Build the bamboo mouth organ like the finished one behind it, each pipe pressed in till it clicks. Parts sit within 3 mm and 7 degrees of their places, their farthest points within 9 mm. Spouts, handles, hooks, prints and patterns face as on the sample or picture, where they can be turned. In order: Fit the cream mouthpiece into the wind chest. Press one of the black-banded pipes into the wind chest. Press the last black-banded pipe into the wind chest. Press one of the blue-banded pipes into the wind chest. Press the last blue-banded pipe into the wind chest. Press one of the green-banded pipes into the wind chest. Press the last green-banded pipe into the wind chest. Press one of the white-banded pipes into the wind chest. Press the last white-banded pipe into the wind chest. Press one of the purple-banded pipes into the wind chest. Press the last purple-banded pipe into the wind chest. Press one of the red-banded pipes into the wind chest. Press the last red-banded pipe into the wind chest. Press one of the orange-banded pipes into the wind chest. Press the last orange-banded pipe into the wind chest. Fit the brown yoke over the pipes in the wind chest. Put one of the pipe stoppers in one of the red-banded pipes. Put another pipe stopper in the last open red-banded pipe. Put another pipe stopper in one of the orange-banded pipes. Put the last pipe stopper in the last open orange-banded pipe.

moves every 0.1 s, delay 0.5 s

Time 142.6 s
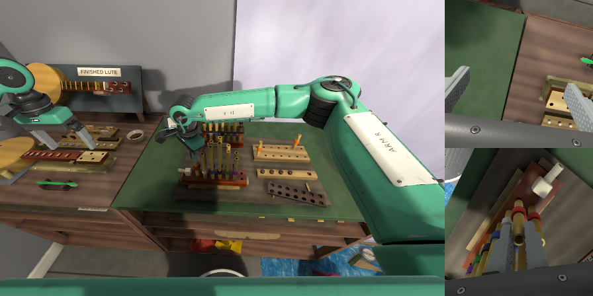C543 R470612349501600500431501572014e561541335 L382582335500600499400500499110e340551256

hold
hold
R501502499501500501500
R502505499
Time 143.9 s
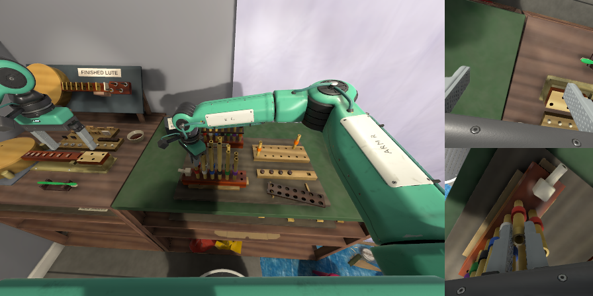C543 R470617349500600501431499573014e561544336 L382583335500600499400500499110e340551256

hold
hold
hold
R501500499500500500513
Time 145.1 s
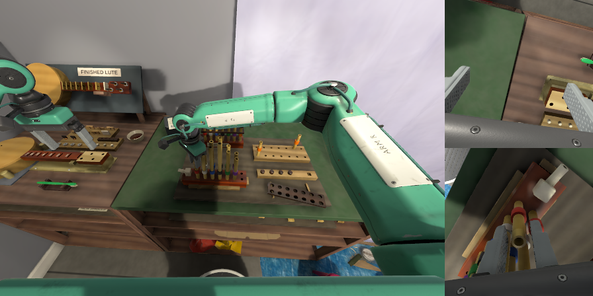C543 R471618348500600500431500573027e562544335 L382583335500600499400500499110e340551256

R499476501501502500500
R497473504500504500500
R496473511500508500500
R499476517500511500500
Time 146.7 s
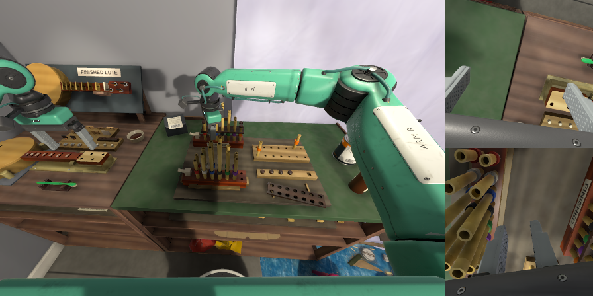C543 R490599371500600501471499596027e575536333 L382583335500600499400500499110e340551256

R546515512500518499500
R546516511500517499500e522506492
R544517510500517500500
R541518509500516500500
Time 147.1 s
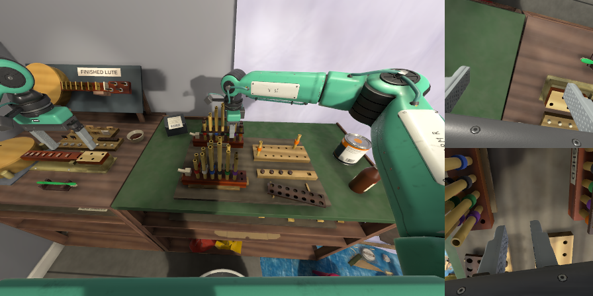C543 R510603378500600500498500600027e589537330 L382582335500600499400500499110e340551256

R534520507500513500500
R524520505500509500500
R514520502
R506519500500501500500
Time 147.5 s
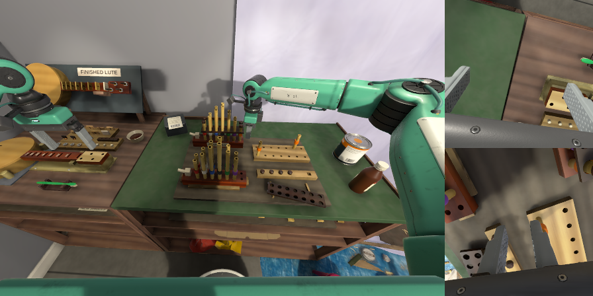C543 R529610384501600500525500597027e601540326 L382582335500600499400500499110e340551255

R502517499
R501513499
R501507499
hold
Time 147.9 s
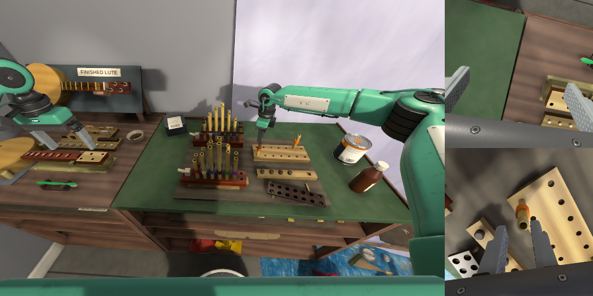C543 R543619388501600499543500590027e608544323 L381582335500600499400500499110e339551255

hold
R500499498501500500473
hold
hold
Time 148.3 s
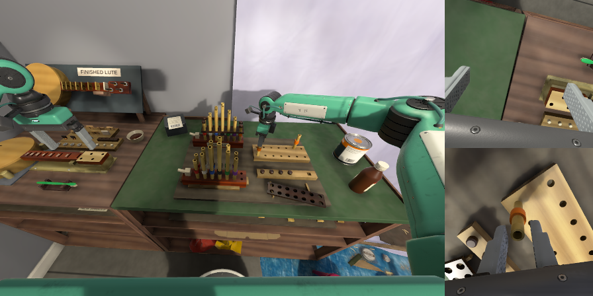C543 R545626388501600499544500590027e609548324 L381582335500600499400500499110e340551255

R501498499
R501490499
R501483498
R498481494
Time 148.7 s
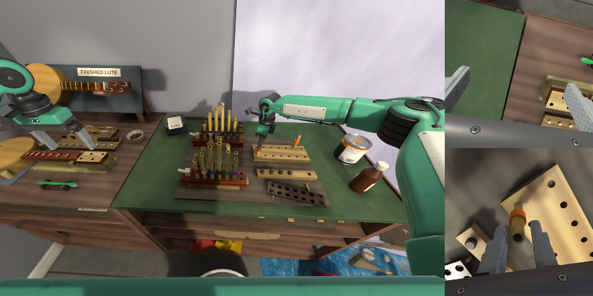C543 R545627388501600500544500590027e609548324 L381582335500600499400500499110e339551255

R494482489
R487482480
R479483471e498486499
R474483465
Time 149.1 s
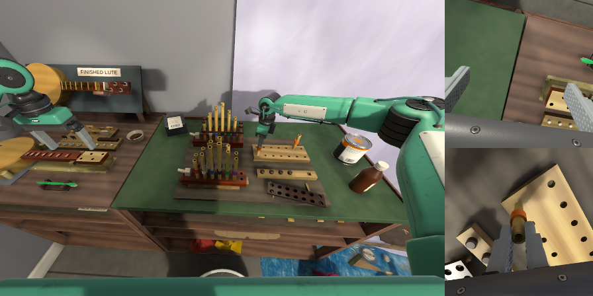C543 R545625388501600500544500590014e609548324 L381582335500600499400500499110e339551255

R473484464
R477487468
R481490472
R482495473
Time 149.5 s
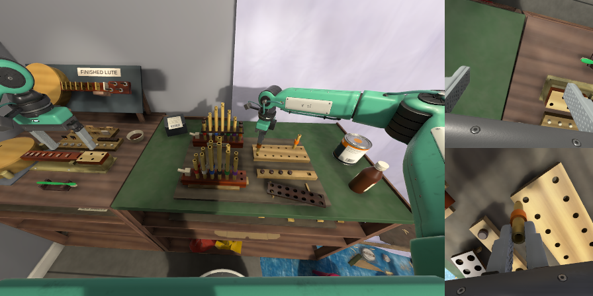C543 R542618384501600500544499590014e610543322 L381582335500600499400500499110e339551255

R482500472
R484506474
R487510479
R492513487
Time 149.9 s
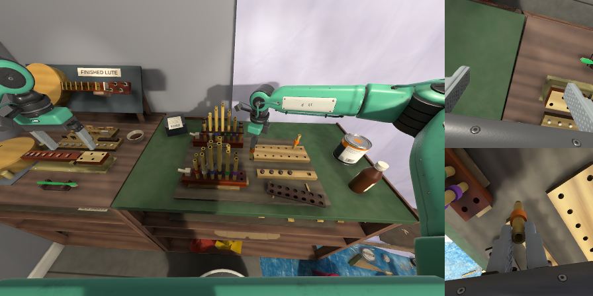C543 R531611369501600500544499590014e609538322 L382583335500600499400500499110e340551256

R497512494
R501507497
R502502498
hold
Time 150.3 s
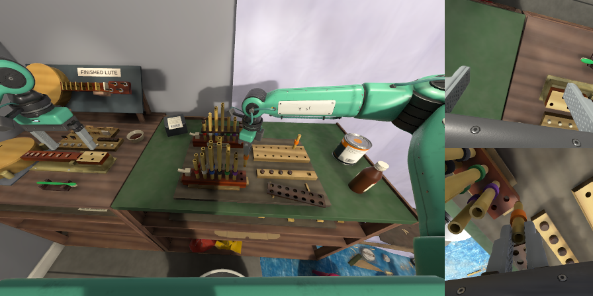C543 R523611358501600500544499590014e607537323 L382583335500600499400500499110e340551256

hold
hold
R500501500
R500502500
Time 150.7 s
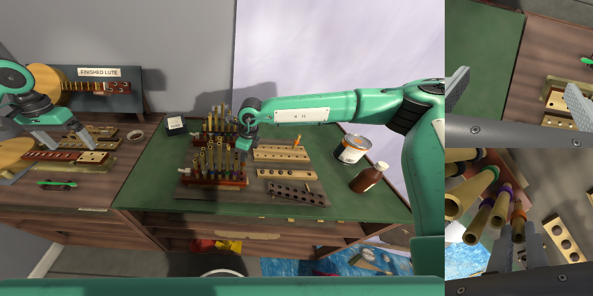C543 R520616354501600500544500590014e606539324 L382583335500600499400500499110e340551256

R501503499e497499501
R501503499
R501503499
R501504499
R501505498
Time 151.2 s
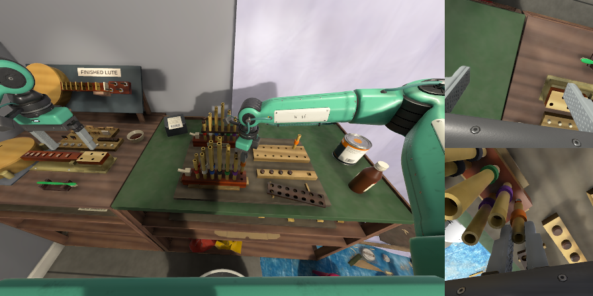C543 R520616355501600500544500590014e606539324 L382583335500600499400500499110e340551256

hold
R501500499
hold
hold
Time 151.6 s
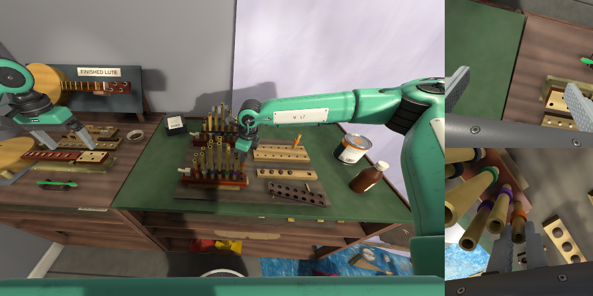C543 R520618355501600500544500590014e605539324 L382582335500600499400500499110e340551256

R501502499 Le500495501
R501505499
R501508499
R501511499
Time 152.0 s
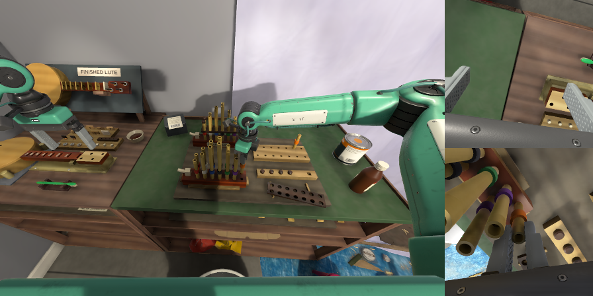C543 R520619355501600500544500590014e605539324 L382582335500600499400500499110e340551256

R501513499
R501519499
R501519499
R501517499
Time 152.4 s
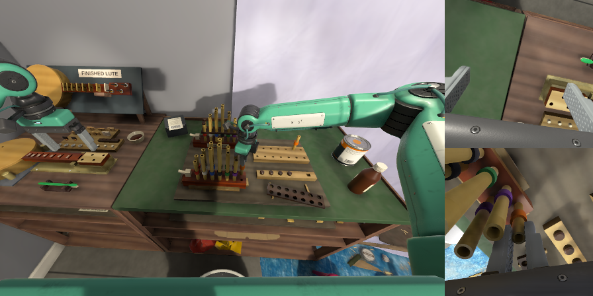C543 R520623355501600500544500590014e605541325 L382584335500600499400500499110e339552255

R502509499
R502502499
R502501499
hold
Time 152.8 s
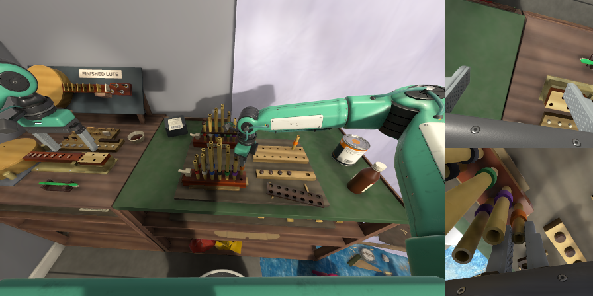C543 R520624356500600501544499590015e604543327 L382584336500600499400500499110e339552257

R501501498
hold
hold
R501500499500500500513
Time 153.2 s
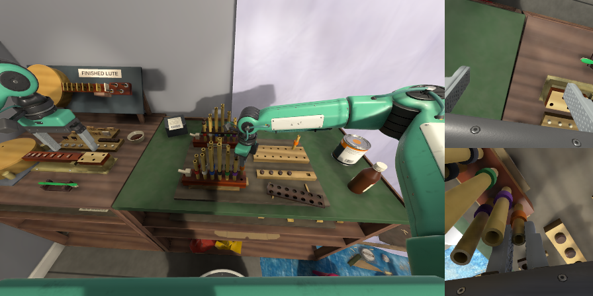C543 R520624355500600500544500590014e605542325 L382584335500600499400500499110e340552256

hold
R501499499
R501496499
R501489499
R502482499
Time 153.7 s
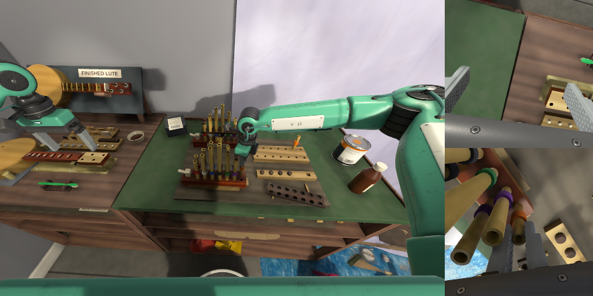C543 R520624355500600500544500590014e605542325 L382584335500600499400500499110e339552256

R506481501
R512484504500501500500
R523489512500504500500
R533492518500506500500
